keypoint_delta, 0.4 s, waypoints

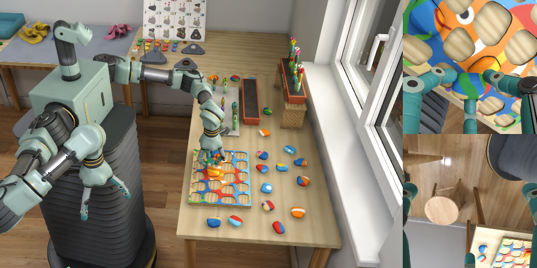R -289 919 816, 0 100 0, 40 0 92, 142, tips 0 -82 147, 71 41 147, -71 41 147. L 62 1107 1194, 0 100 2, 93 1 -36, 40, tips 0 28 146, 25 -14 146, -24 -14 146. Base. Camera 1181, 2 63 78, 100 -2 0

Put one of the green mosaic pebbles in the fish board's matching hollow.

R500500500500500500500501500 L458503376473500484527500511t500491497i488507495m513507495 B500500500
